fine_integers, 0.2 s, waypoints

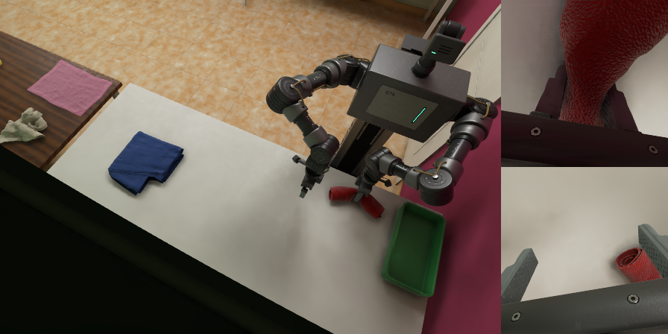R 502 -210 166, 0 0 -100, -100 0 0, 110. L 380 32 23, 28 0 -96, 96 0 28, 35. Base. Camera 1048 -227 1272, -41 -20 -89, -45 90 1
50226,-21035,16603,22183,-22206,-54,11000,38029,3217,2324,20712,20718,2929,3483,0,0,0

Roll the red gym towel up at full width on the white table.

50236,-21014,16607,22180,-22204,-54,11000,37947,3316,2306,20730,20738,2905,3393,1,0,-2
